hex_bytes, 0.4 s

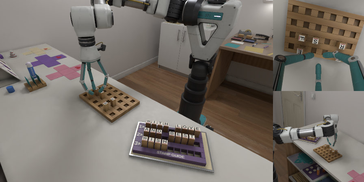R -182 384 578, 0 100 -1, 48 -1 -88, 27, tips 0 -20 200, 17 10 200, -18 10 200. Base. Camera 477, 0 56 83, 100 0 0

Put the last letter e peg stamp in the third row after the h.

7836078D07F5807538D82800800800800800800800800800800800800
